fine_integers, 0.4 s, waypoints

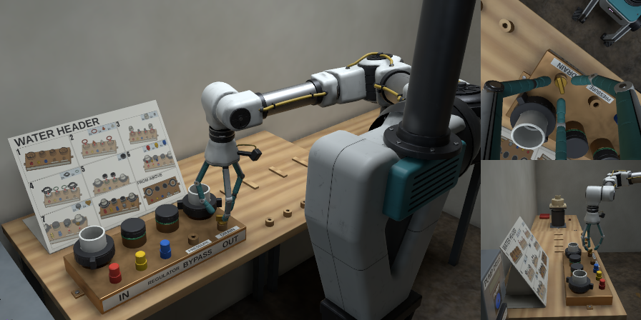R 520 -130 98, 0 0 -100, -9 100 0, 38, tips 0 -25 199, 22 13 199, -22 13 199. Base. Camera -284 510 787, 67 -58 -47, -65 -76 1
52007,-12969,9781,1492,-31372,-14,3786,0,-2498,19908,2216,1297,19905,-2172,1305,19911,0,0,0

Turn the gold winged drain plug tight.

52029,-13004,8167,12654,-28713,-34,3833,0,-2504,19905,2230,1357,19919,-2181,1318,19918,-1,-10,-1
